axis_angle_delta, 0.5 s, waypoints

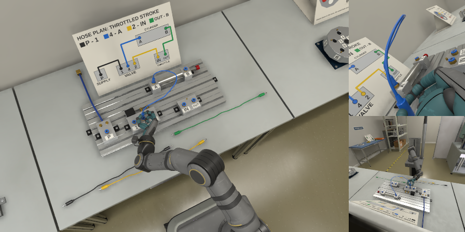R 642 116 947, 97 15 -21, 15 -99 -1, 2, tips 15 27 90, 16 46 92, 5 38 52. Camera 191 247 2048, 32 -21 -92, -44 -89 4

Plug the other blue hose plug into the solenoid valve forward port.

position: 0.2 -0.1 -0.5; rotation: -0.96 0.24 0.13 1.1; gripper: 0.1; thumb: 0.2 1.5 -0.7; index: 0.3 -1.4 -0.9; middle: 0.0 0.0 0.0
